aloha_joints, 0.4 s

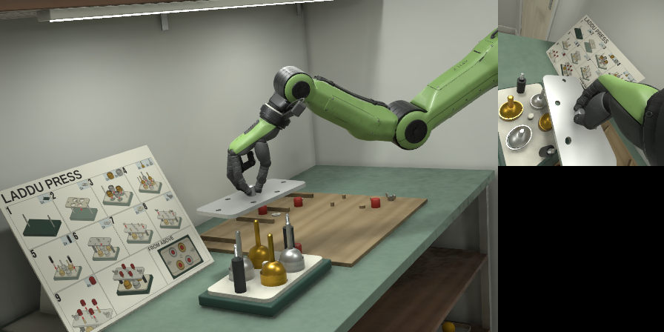R joints 53 19 66 -86 19, 697 -370 185, 0 0 -100, 86 -51 0, 6, tips 15 35 124, 24 55 125, 6 58 125, -11 43 56. Torso joints 747. Base. Camera 1438 792 521, -53 -83 -21, -83 55 -10
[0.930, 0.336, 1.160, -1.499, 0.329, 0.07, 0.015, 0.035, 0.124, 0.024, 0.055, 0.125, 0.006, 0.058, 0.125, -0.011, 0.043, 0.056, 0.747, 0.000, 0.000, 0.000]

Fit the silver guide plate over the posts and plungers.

[0.931, 0.336, 1.167, -1.507, 0.328, 0.00, 0.015, 0.051, 0.118, 0.022, 0.047, 0.122, 0.006, 0.049, 0.121, -0.011, 0.043, 0.056, 0.730, 0.000, 0.000, 0.000]
